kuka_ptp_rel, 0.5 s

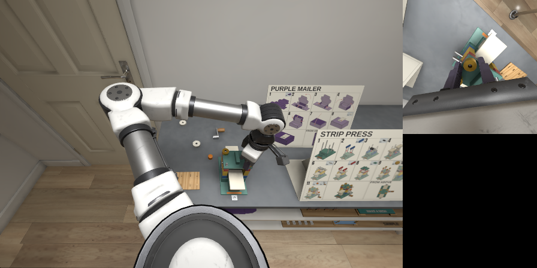R joints -37 98 92 133 85 83 35, 544 -175 152, 0 0 -100, -75 66 0, 36. Torso joints 684. Base. Head 0 50. Camera 247 0 671, 64 0 -77, 0 -100 0

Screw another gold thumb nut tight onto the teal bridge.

PTP_REL {A1 -0.18, A2 1.57, A3 0.80, A4 0.25, A5 -0.41, A6 -1.89, A7 -57.57}
